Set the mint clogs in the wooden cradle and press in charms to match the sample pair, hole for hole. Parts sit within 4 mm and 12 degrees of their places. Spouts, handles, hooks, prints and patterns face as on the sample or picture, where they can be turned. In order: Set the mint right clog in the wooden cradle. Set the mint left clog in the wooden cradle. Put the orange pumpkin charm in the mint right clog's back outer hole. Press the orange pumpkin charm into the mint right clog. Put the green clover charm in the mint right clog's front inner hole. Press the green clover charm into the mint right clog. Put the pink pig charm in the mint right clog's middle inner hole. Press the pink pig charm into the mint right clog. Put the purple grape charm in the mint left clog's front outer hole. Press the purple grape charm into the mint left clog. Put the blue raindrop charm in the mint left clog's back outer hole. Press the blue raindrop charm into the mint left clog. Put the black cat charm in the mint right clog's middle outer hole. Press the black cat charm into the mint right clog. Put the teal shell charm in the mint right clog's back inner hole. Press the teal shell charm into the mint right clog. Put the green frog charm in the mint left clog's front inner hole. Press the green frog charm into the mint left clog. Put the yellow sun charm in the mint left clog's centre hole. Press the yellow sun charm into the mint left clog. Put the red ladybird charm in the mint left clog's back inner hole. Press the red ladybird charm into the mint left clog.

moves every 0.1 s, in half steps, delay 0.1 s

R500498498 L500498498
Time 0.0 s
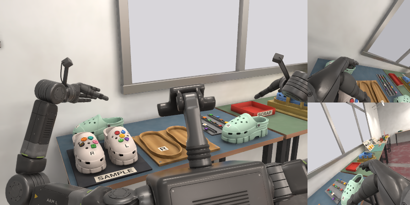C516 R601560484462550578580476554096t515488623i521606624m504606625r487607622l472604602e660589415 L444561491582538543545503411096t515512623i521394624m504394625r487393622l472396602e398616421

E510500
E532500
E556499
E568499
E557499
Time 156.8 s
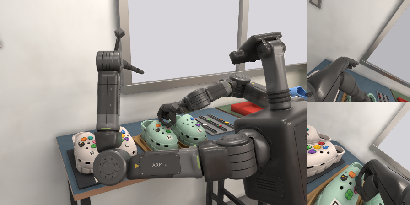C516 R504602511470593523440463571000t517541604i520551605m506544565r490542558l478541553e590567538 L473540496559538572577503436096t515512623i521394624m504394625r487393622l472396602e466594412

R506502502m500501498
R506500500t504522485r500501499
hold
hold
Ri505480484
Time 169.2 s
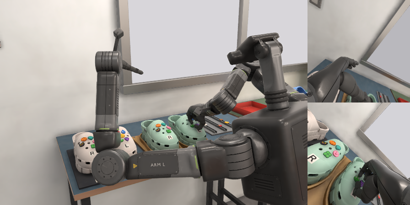C516 R537605514488593534451464579006t517531607i518560608m506545567r490542559l478541553e602547537 L472540497559538572577503436096t515512623i521394624m504394625r487393622l472396602e466594412

Rt500494501i499507500m500500502r500500502l500500502
R503498499t500497500m500499505r500498503l501498503
Rm500499505r500498504l501498503
Rm500500504r500498503l501499503
Rm500500503r500500502
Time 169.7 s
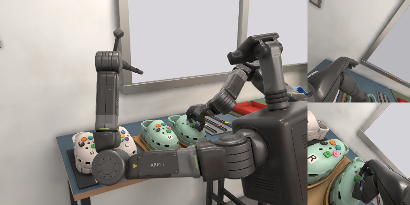C516 R537605514488593534451464579014t517526607i517567608m506543572r490540562l479539556e602547537 L472540497559538572577503436096t515512623i521394624m504394625r487393622l472396602e466594412

Rr500500502l500500502
Ri500500499
R503494499r500500502l500500501
R503488497e504482491
R503484493e504472484
R502480490l500500501e503466480
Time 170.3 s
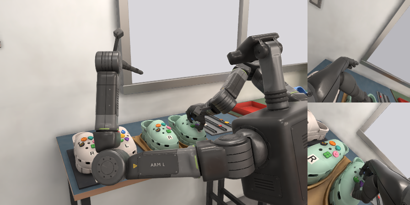C516 R537604514488593534451464579014t517527607i517567607m506543574r491540566l479539559e603546537 L472540497559538572577503436096t515512623i521394624m504394625r487393622l472396602e466594412

R502484490e500476483
R502488494
hold
hold
hold
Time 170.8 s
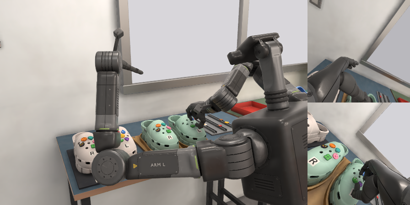C516 R537602513488593535451464579014t517527607i517567607m506543574r491540566l479539560e603540534 L472540497559538572577503436096t515512623i521394624m504394625r487393622l472396602e466594412

R500500500t500503499i500498500
R498502499t500505499i500495500
R498504499t500505500
R500504500i500495500
R502504501i500495500
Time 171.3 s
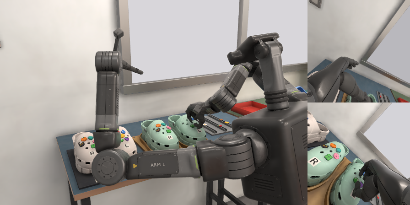C516 R537603513488593534451464579007t517531606i518563608m506543574r491540566l479539560e602541534 L472540497559538572577503436096t515512623i521394624m504394625r487393622l472396602e466594412

R503504503t500501500i501495500
Rt500502500i501495500
R503504503t500503500i500495500
R502504501t500504500i500495500
R502504501i500495500
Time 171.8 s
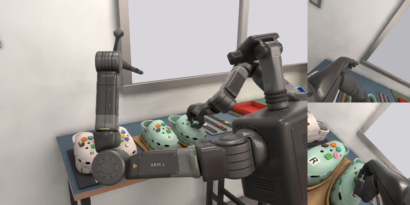C516 R537604513488593534451464579000t517535607i519555608m506543574r490540566l479539560e602542534 L472540497559538572577503436096t515512623i521394624m504394625r487393622l472396602e466594412

R502502501t500503500
R501504503t500503500i500498500
R501506503t500504500
R501508503t500505500
R502516507t500500499
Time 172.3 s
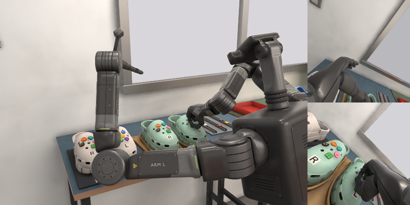C516 R536605514488593535451464579000t517539607i519552608m506543574r490540566l479539560e602542534 L472540497559538572577503436096t515512623i521394624m504394625r487393622l472396602e466594412

R500526511t501508494i502491494m500500499r500500499l500501498
R499534513t503516489i504483488m500500497r500500497l501500497
R499540513t504522485i505480485l501500497
R500540511m500500497r500500497l501501497
R500536511498502495500i505480487m500500497r500500497l501500497
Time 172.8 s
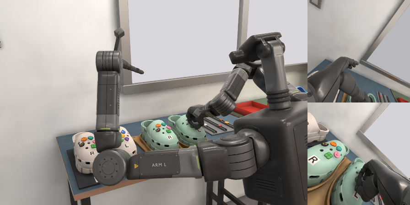C516 R536606514485592535452462579000t517541604i520551605m507544571r491540563l479539557e602544535 L473540496559538572577503436096t515512623i521394624m504394625r487393622l472396602e466594412

R502522505t504521487m500500497l500500498
R498502506500500500500m500500497r500500497l500500498 L497502507
Rm500500497l500500498
Rm500500497r499500497l500501498
Rt504522485i505481485m500500497r499501498
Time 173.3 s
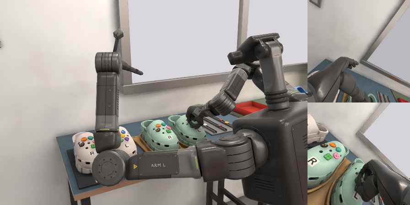C516 R535606515485592535452462579000t517540605i520550606m507544566r491540559l479539553e602544536 L472541497559538572577503436096t515512623i521394624m504394625r487393622l472396602e466594412

Rl500501499
R501504503m500501499
R503490499499498497500t502513492i502491492m500500502r500500502l500500501
R508478497499496497500t500496499i499508499m500500504r500500504l501498503
R518470503499486497500t499484501i497520501m499499509r500500508l500500505
R533472515498476495500t499483502i497519502m500498505l500499504
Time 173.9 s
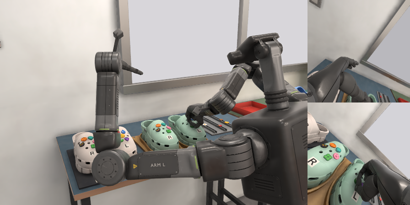C516 R536604515486593535451463579000t517541604i520551605m507544566r490540560l479540553e603543536 L471541498559538572577503436096t515512623i521394624m504394625r487393622l472396602e466594412

R546482537497466492500m500499504e614508544
R551492550495462492500t500495500m500501503l500500502e639522550
R557500558494460489500t500498500l500500502e652538544
R556502560494460489500e652554533
R557506563494462489500e653560521
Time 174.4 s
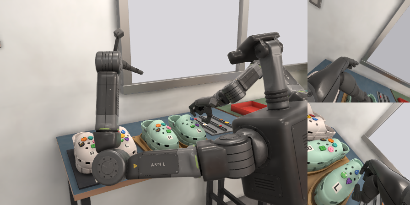C516 R545601523483595528430469564019t517523606i517570607m506543574r490540566l478539559e629546545 L472540497559538572577503436096t515512623i521394624m504394625r487393622l472396602e466594412

R556508565495462490500e643562506
R558510565495460490500e636562493
R558510565495460490500e624560484
R559512568494460489500e606554477
R558510567495460492500
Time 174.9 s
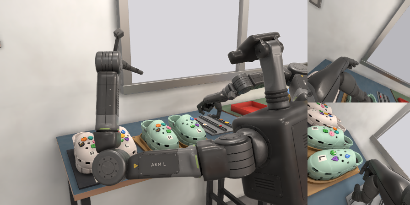C516 R559603538485597518410479539019t517523606i517570607m506544574r490540566l478539559e663560545 L472540497559538572577503436096t515512623i521394624m504394625r487393622l472396602e466594412

R557512569495460492500
R558514567495460490500
R556516567495458490500
R556516565495458490500
R555520564495458490500
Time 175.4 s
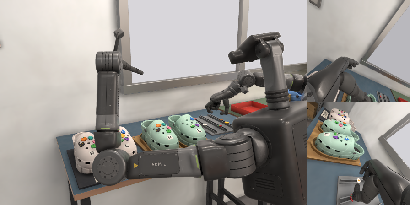C516 R572607554488599508401488509019t517523606i517570607m506544574r490540566l478539559e679570540 L472540497559538572577503436096t515512623i521394624m504394625r487393622l472396602e466594412

R553522561497458490500
R552526561495460490500
R549530557495462490500
R541536548497464490500e477500515
R533542536498468493500
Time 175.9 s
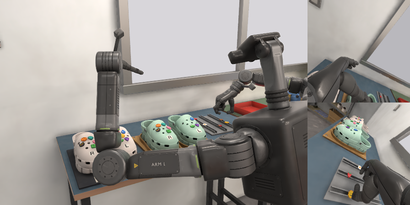C516 R585613569495600501403495477019t517523606i517570607m506544574r490540566l478539559e678574541 L472540498559538572577503436096t515512623i521394624m504394625r487393622l472396602e466594412

R520540521498478493500
R509532510500488496500
R504518501
R502506501500498500500
R501500498
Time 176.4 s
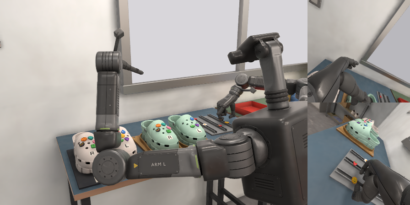C516 R590621574499600499408499462019t517523606i517570607m506544574r490540566l478539559e675575544 L472540498559538572577503436096t515512623i521394624m504394625r487393622l472396602e466594412

hold
hold
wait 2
R500496496
hold
hold
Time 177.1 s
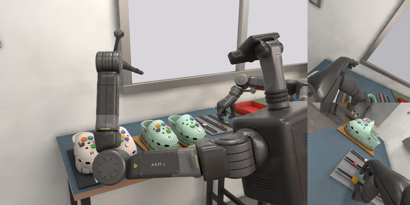C516 R590622574499600499408498461019t517523606i517570607m506544574r490540566l478539559e675575544 L472540498559538572577503436096t515512623i521394624m504394625r487393622l472396602e466594412

hold
R501506496
R502516494502500501500
R502522494
R501518496
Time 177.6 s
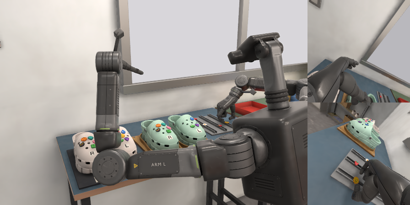C516 R590624573499600499408499461019t517523606i517570607m506544574r490540566l478539559e675576543 L472540497559538572577503436096t515512623i521394624m504394625r487393622l472396602e466594412

R501510498
hold
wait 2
Rt501505500i501495500
hold
Ri501495500
